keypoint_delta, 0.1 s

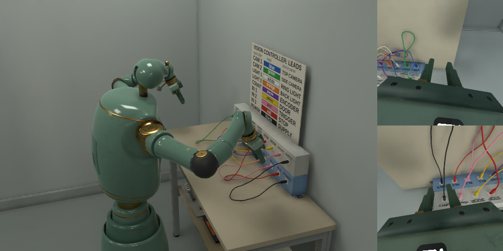R 274 768 1384, 40 90 17, -39 0 92, 31. L -57 763 2091, 43 90 1, -4 1 100, 30. Base. Camera 1766, -1 40 91, 100 3 0

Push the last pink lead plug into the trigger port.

R463497439498501506492501504 L500500500500500500500500500 B500500500
